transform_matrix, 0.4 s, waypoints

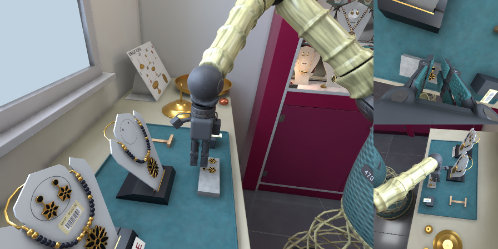R 634 -41 66, -1 1 -100, -1 -100 -1, 19. Base. Camera 624 441 457, 9 -86 -50, -99 -13 4
matrix: 1.000 -0.007 -0.007 0.634 -0.007 -1.000 0.007 -0.041 -0.007 -0.007 -1.000 0.066; gripper: 0.019
base: 0.000 0.000 0.000

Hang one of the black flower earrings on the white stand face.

matrix: 1.000 -0.007 -0.007 0.634 -0.007 -1.000 -0.003 -0.039 -0.007 0.003 -1.000 0.041
